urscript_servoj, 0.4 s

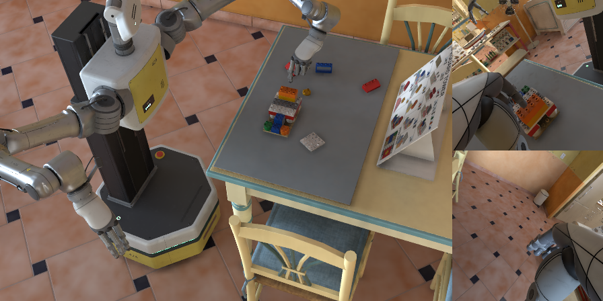R joints 82 134 -70 101 -76 70 -165, 371 -621 284, 0 0 -100, 90 -43 0, 104, tips 9 -10 133, 25 112 135, 7 113 135, -11 113 131. L joints 83 75 -68 93 139 -84 -69, 580 291 138, -6 -3 -100, 29 96 -4, 54, tips 11 -3 134, 16 -99 135, 7 -47 80, -11 -43 71. Torso joints 555. Base. Camera 1070 -1174 1608, -31 55 -78, 91 41 -7
servoj([1.4369, 2.3443, -1.2182, 1.7551, -1.3249, 1.2292, -2.8843]) # right
rq_move(0) # right
set_thumb([0.009, -0.010, 0.133]) # right
set_index([0.025, 0.112, 0.135]) # right
set_middle([0.007, 0.113, 0.135]) # right
set_ring([-0.011, 0.113, 0.131]) # right
servoj([1.4503, 1.3056, -1.1906, 1.6282, 2.4259, -1.4615, -1.2036]) # left
rq_move(121) # left
set_thumb([0.011, -0.003, 0.134]) # left
set_index([0.016, -0.099, 0.135]) # left
set_middle([0.007, -0.047, 0.080]) # left
set_ring([-0.011, -0.043, 0.071]) # left
set_torso([0.555])
set_base([0.000, 0.000, 0.0000])

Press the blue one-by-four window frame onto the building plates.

servoj([1.4198, 1.2262, -1.1556, 1.4221, 2.3960, -1.7433, -1.5245]) # left
rq_move(129) # left
set_thumb([0.011, -0.004, 0.134]) # left
set_index([0.016, -0.097, 0.135]) # left
set_middle([0.007, -0.047, 0.081]) # left
set_base([0.000, 0.000, 0.0003])
